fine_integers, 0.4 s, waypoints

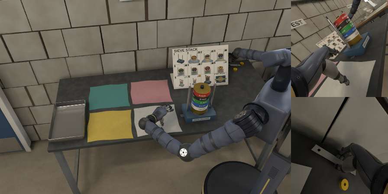R 584 -628 16, 4 0 -100, 62 -78 2, 20, tips 14 30 126, 23 65 126, 6 65 126, -10 40 61, -21 40 55. L 551 206 78, 2 -58 -82, -3 82 -58, 96, tips 15 12 123, 21 -106 124, 4 -106 125, -13 -107 122, -28 -104 102. Base. Camera -143 1088 1324, 51 -51 -69, -73 -69 -3
58439,-62779,1627,29543,10311,587,2036,1447,2953,12589,2326,6487,12559,609,6493,12560,-963,3995,6080,-2095,3970,5527,55120,20645,7831,-502,29826,-9463,9600,1505,1198,12309,2109,-10568,12423,398,-10622,12529,-1253,-10688,12155,-2812,-10439,10221,0,0,0

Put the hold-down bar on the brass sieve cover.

58355,-62992,1410,29513,10287,563,543,1768,6264,11332,2163,5178,12169,524,5201,12072,-1055,4160,5610,-2144,4152,5121,55221,20518,7789,-508,29844,-9443,9600,1503,1196,12309,2111,-10564,12424,397,-10617,12531,-1256,-10692,12153,-2813,-10436,10223,-1,0,-1
